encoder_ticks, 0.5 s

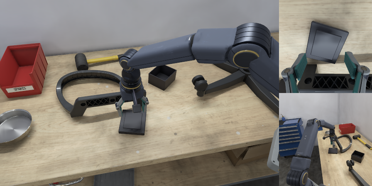R joints -22 51 -16 71 14 60 47, 632 121 77, 0 0 -100, 68 74 0, 77. Camera 347 498 646, 39 -58 -71, -83 -56 0
1795,2633,1862,2851,2212,2728,2584,77

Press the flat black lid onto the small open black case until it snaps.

1776,2669,1825,2855,2259,2703,2760,77
